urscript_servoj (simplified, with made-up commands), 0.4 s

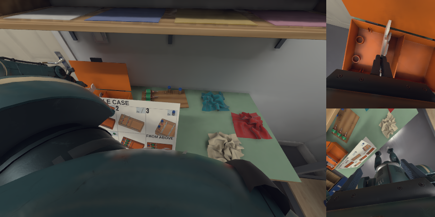R joints 159 4 -106 71 -23 106 -113, 287 24 620, 0 0 -100, 0 -100 0, 110. L joints 57 106 -98 74 118 -36 -14, 231 744 115, 29 17 -94, 50 -87 -1, 6. Torso joints 487. Base. Head 35 50. Camera 92 44 591, 53 37 -77, 57 -82 0
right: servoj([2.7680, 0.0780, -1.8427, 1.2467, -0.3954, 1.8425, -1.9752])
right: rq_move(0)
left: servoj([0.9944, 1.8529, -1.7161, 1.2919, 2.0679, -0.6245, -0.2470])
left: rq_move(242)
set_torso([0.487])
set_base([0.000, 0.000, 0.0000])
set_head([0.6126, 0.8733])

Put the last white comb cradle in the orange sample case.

left: servoj([1.0012, 1.8073, -1.7658, 1.1596, 2.1447, -0.6266, -0.2183])
left: rq_move(255)
set_head([0.6099, 0.8732])
